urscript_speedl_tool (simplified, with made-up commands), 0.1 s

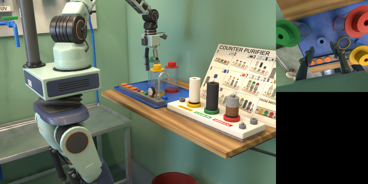R 62 357 1608, 0 100 -2, 56 -1 -83, 63. Base. Camera 479, -1 29 96, 100 3 0

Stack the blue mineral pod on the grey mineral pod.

speedl(in_tool([-0.001, -0.005, 0.096, 0.00, 0.00, 0.00]), a=5)
rq_move(138)
set_base([0.000, 0.000, 0.00])
